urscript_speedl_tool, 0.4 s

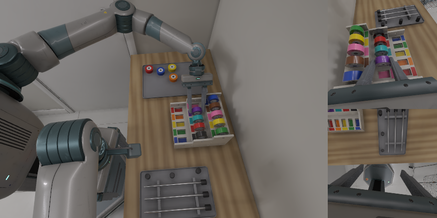R -151 495 71, 0 100 0, -11 0 -99, 128. L 131 664 355, 4 77 -64, -100 0 -7, 49. Base. Camera 1556, -3 88 48, 100 3 0

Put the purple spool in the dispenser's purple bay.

speedl(in_tool([0.000, 0.000, 0.000, 0.00, 0.00, 0.00]), a=5) # right
rq_move(0) # right
speedl(in_tool([0.000, 0.000, 0.000, 0.00, 0.00, 0.00]), a=5) # left
rq_move(127) # left
set_base([0.000, 0.000, 0.000])
